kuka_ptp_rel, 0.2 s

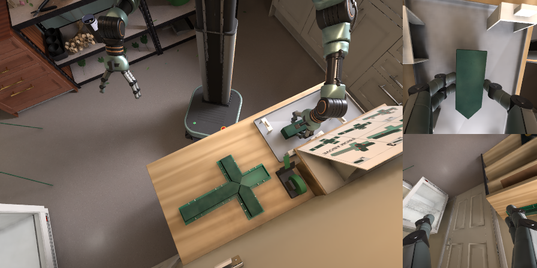R joints -27 17 133 8 -69 -86, 408 -273 246, 60 1 -80, -12 99 -8, 126, tips 0 -75 146, 12 74 147, -12 74 147. L joints -12 40 76 52 -73 27, 306 476 47, -8 -16 -98, -77 -62 16, 44, tips 0 30 145, 12 -31 146, -12 -31 147. Torso joints 917. Base. Camera 759 216 943, -33 -16 -93, -26 96 -7

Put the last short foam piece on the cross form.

L: PTP_REL {A1 -0.29, A2 0.29, A3 0.53, A4 0.23, A5 -0.10, A6 0.33}
L: GRIP(27.0)
L: SET_thumb({thumb_x 0.0, thumb_y -4.4, thumb_z -1.8})
L: SET_index({index_x 0.0, index_y 5.6, index_z -2.2})
L: SET_middle({middle_x 0.0, middle_y 5.5, middle_z -2.2})
